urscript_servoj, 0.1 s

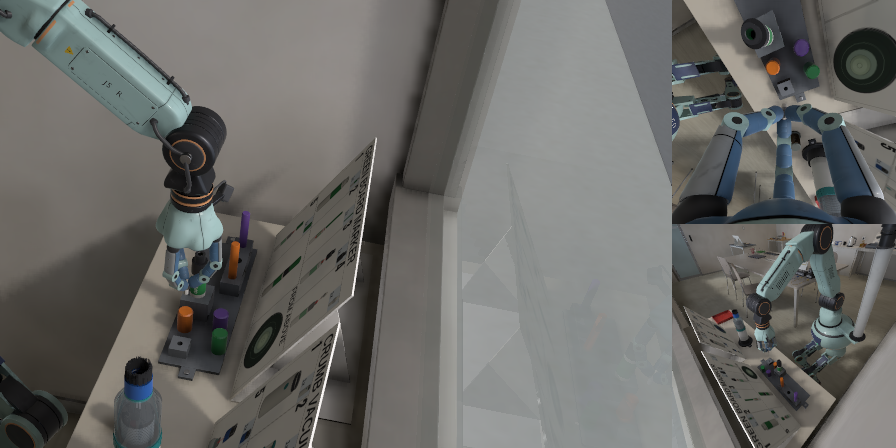R joints -20 14 101 -5 55 50, 431 155 153, 0 0 -100, 88 -47 0, 3, tips 0 -10 146, 9 5 146, -8 5 146. Torso joints 145. Camera 997 -640 1036, -31 73 -61, 86 49 15
servoj([-0.3454, 0.2425, 1.7632, -0.0787, 0.9513, 0.8799])
rq_move(249)
set_thumb([0.000, -0.010, 0.146])
set_index([0.009, 0.005, 0.146])
set_middle([-0.008, 0.005, 0.146])
set_torso([0.145])

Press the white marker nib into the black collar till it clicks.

servoj([-0.4377, 0.2201, 1.7387, -0.0960, 1.0048, 0.9456])
rq_move(255)
set_thumb([0.000, 0.000, 0.141])
set_index([-0.003, -0.002, 0.138])
set_middle([0.004, -0.003, 0.139])
